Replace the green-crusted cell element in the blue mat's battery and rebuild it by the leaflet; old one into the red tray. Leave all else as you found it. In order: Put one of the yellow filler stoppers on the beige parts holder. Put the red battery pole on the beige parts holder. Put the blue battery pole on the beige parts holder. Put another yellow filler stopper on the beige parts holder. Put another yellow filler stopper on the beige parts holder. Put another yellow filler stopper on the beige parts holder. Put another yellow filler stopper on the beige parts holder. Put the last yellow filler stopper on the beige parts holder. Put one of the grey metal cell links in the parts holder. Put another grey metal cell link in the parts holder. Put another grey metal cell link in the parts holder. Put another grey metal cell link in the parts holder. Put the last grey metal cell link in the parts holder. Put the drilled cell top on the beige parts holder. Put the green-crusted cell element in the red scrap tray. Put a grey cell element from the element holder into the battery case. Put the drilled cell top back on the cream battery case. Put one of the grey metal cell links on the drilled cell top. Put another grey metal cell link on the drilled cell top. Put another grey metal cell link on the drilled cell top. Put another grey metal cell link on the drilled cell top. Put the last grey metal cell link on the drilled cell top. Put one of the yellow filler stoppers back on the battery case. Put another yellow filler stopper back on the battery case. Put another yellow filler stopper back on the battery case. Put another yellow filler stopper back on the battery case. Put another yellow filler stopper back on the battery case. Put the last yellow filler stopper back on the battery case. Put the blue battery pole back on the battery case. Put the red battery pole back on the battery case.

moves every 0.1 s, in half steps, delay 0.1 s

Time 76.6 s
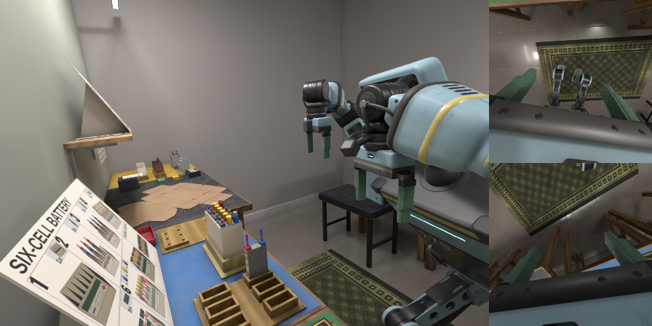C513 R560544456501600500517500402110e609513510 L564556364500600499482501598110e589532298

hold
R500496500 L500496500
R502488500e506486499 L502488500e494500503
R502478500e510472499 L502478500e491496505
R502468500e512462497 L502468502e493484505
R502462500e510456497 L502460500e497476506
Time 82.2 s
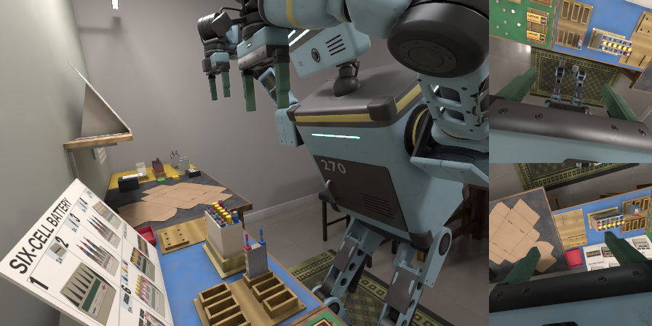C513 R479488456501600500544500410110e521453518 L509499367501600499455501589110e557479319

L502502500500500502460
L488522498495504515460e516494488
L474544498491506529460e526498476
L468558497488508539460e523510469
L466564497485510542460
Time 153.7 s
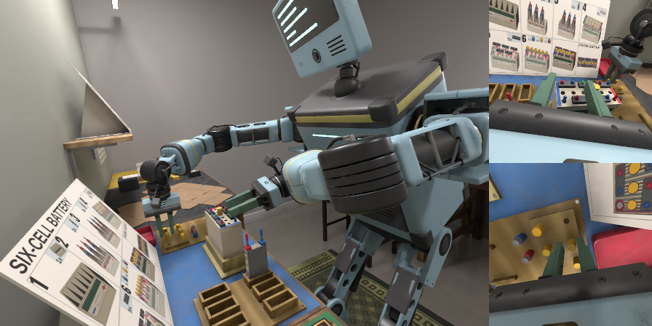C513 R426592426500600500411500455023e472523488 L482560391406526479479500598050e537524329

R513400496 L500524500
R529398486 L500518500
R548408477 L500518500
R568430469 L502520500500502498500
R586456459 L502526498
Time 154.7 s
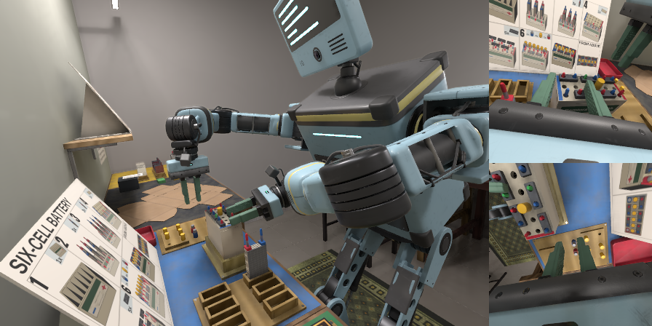C513 R458562412499600500411499455023e473506489 L482565391404522480479497598050e537529329

R579510460
R553518474
R525520486
R505516495
hold
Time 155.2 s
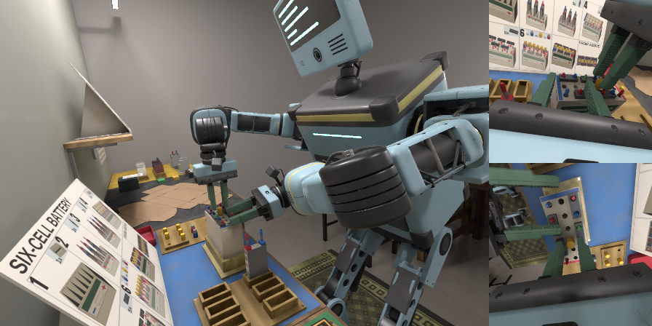C513 R476565404499600500411500455023e473505482 L482565391404522480479497598050e537529329

hold
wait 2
R498502500500500500477
hold
hold
R498504502
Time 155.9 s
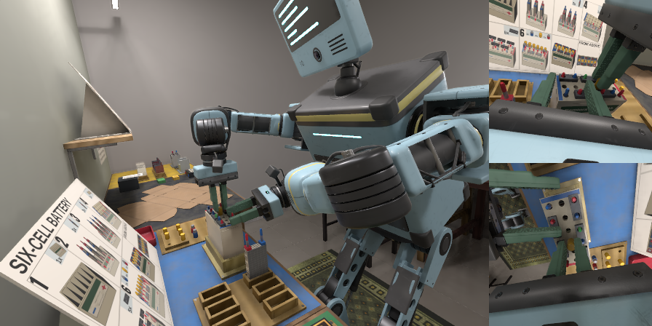C513 R476565404499600500411499455013e473505482 L482565391404522480479497598050e537529329

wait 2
R500494500
R502486500
R502476498
R500466500
R491450503
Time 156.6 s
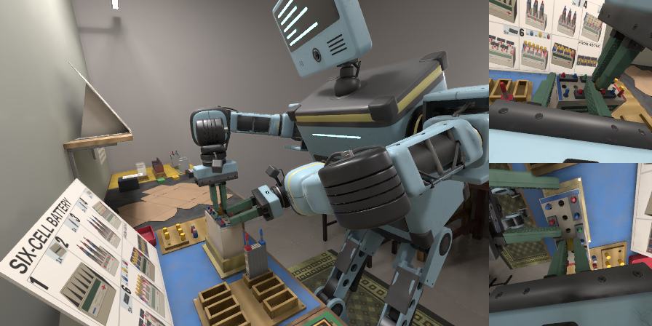C513 R476565404500600500411500455012e473505481 L482565391404522481479496598049e537529329

R474456510
R443474517
R415488523
R404498529
R402502531e502502514
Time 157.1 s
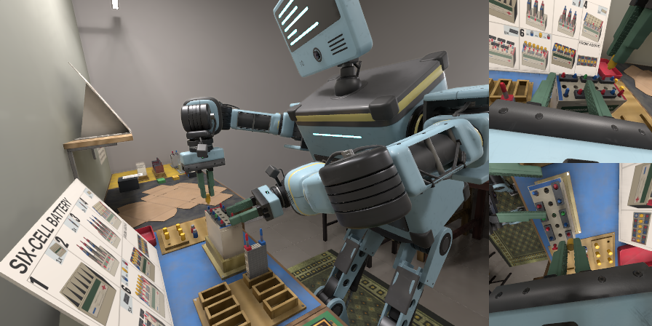C513 R463555408500600500411500455012e473503485 L482565391404522480479497598050e537529329

R402506531
R404512529
R413534526500500500500
R423554522
R441576517
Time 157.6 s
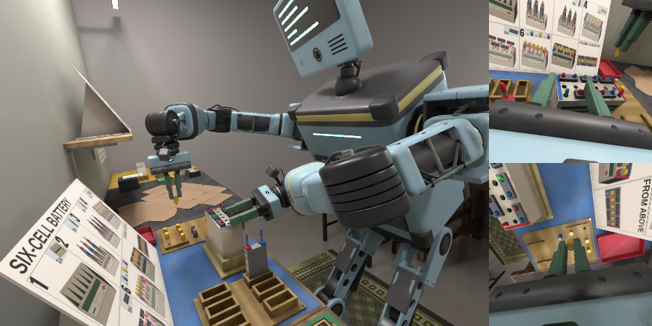C513 R438560415500600500411500455012e472508485 L482565391404522480479497598050e537529329

R458590511
R475598506
R488596502
R496582499
R498562500
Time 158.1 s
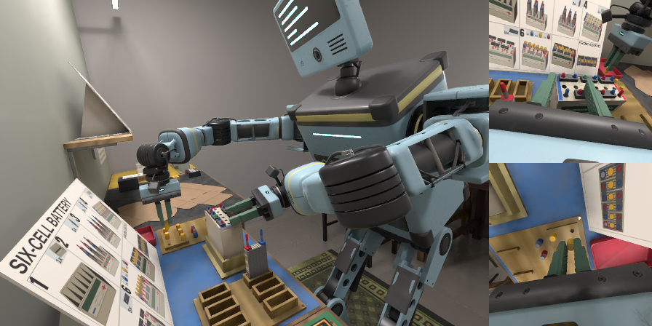C513 R431582418500600500411500455012e471518483 L482565391404522480479497598050e537529329

R498534500
R498514500
hold
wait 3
R496502499
R494502499
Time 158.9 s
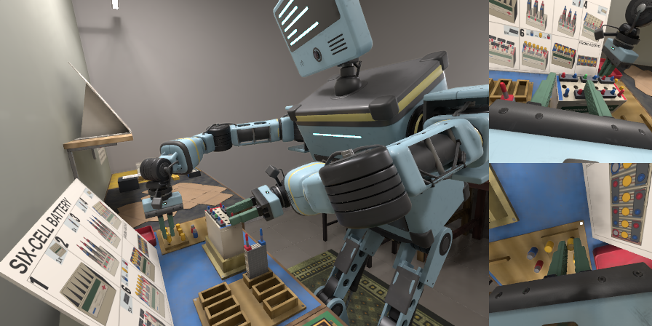C513 R431590418500600500411500455012e471522483 L482565391404522480479497598050e537529329

hold
hold
hold
R498508500
R496516499
R496518499
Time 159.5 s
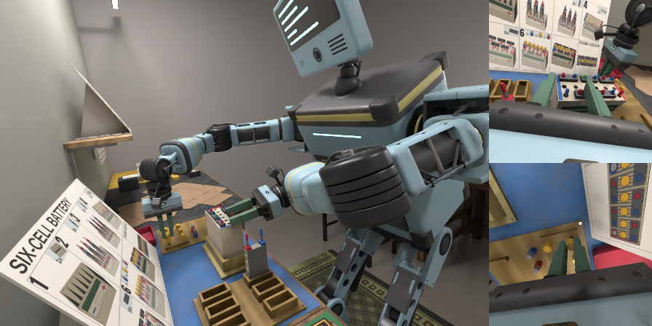C513 R430591418500600500411500455012e471522482 L482565391404522480479497598050e537529329

R498516498
hold
hold
hold
R498504500500500500510
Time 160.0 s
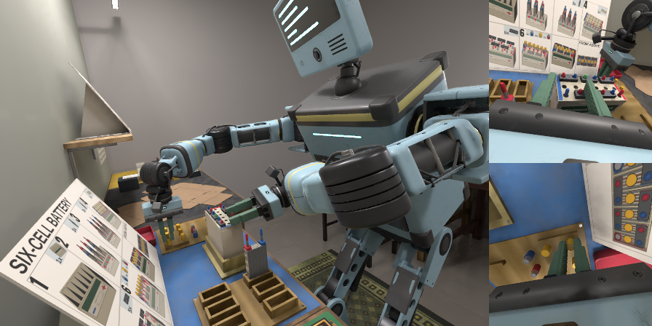C513 R430593417500600500411500455012e471524482 L482565391404522480479497598050e537529329

hold
hold
hold
R498484500
R498452500
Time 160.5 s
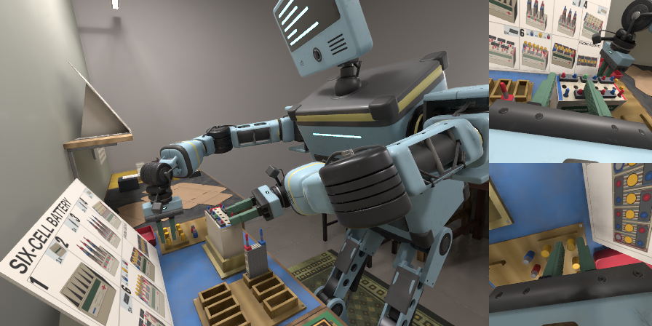C513 R430593417500600500411500455022e471524482 L482565391404522480479497598050e537529329

R502420498e500456510
R511404498e502446512
R528400492e502446511
R549410486e506450515
R570430479
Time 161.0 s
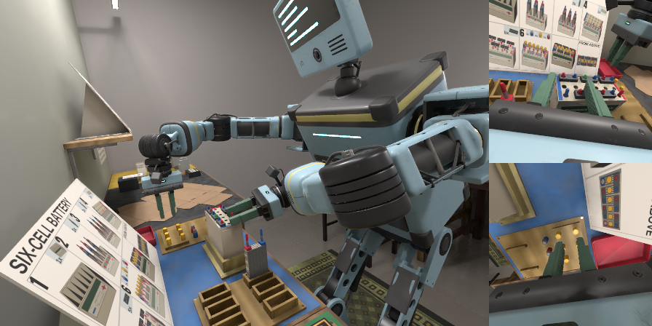C513 R435570416499600500411499455022e472513484 L482565391404522480479497598050e537529329

R589460476
R602484474
R604496470
R592514472
R568534481
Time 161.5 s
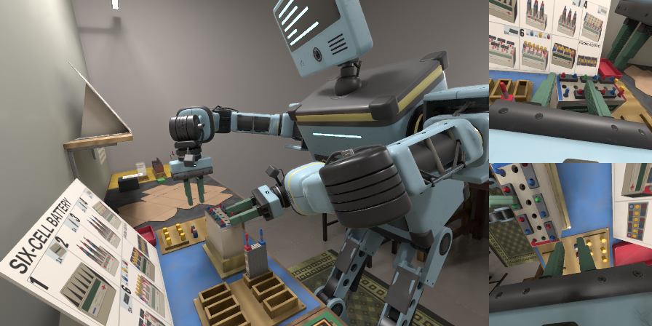C513 R461562410499600500411499455022e473506487 L482565391404522480479497598050e537529329

R540542488
R515536494
R500522498
hold
hold
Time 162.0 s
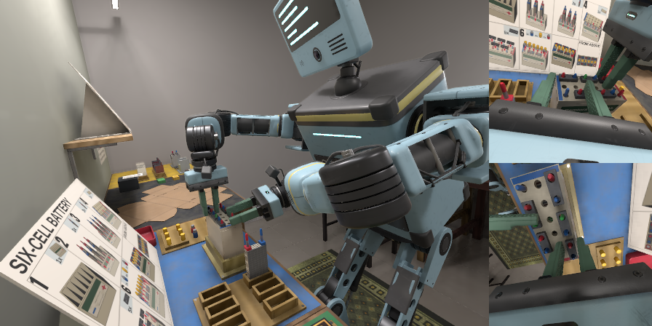C513 R469569408499600500411499455022e472509486 L482565391404522480479497598050e537529329

R496504499500500500478
hold
hold
R496504499
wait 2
R496488499
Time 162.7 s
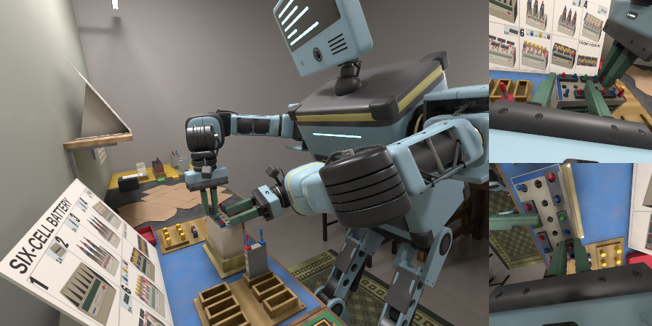C513 R469569408500600500411500455013e472509486 L482565391404522480479497598050e537529329

R498472500
R498458498
R496456501e504474501
R482458521e507476521 Le497498506
R466470547e505488545
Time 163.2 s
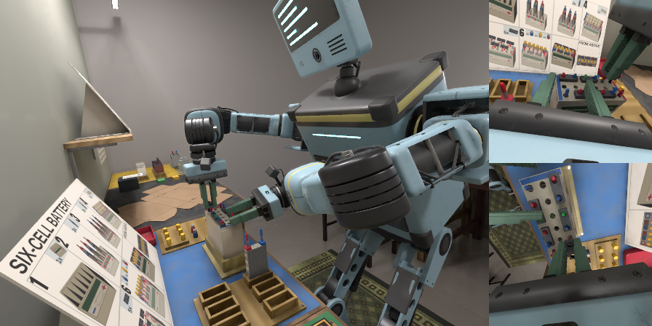C513 R467561409499600500411499455013e473504488 L482565391404522481479496598050e537528329

R452494571500500498500e506502562
R442504582
R438504585
R437504587
R439504587
